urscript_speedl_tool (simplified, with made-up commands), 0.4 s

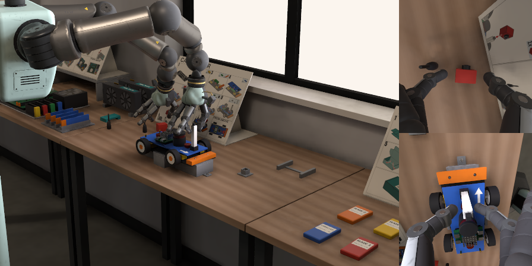R -18 692 2041, -4 100 -7, -73 -8 -68, 25, tips 0 -21 144, 23 96 135, 0 21 146, -23 95 135. L -159 782 2450, -15 90 40, 90 -5 43, 57, tips 0 38 145, 23 -102 129, 0 -36 146, -23 -101 131. Base. Camera 1623, 0 33 94, 100 0 0

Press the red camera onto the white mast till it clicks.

right: speedl(in_tool([0.002, 0.003, -0.036, 0.00, 0.00, 0.00]), a=5)
right: rq_move(204)
right: set_thumb([0.000, 0.000, 0.000])
right: set_index([0.000, 0.010, -0.008])
right: set_middle([0.000, -0.005, 0.002])
right: set_ring([0.000, 0.004, -0.004])
left: speedl(in_tool([0.000, 0.000, 0.000, 0.00, 0.00, 0.00]), a=5)
left: rq_move(138)
left: set_thumb([0.000, 0.000, 0.000])
left: set_index([0.000, 0.000, 0.000])
left: set_middle([0.000, 0.000, 0.000])
left: set_ring([0.000, 0.000, 0.000])
set_base([0.000, 0.000, 0.000])
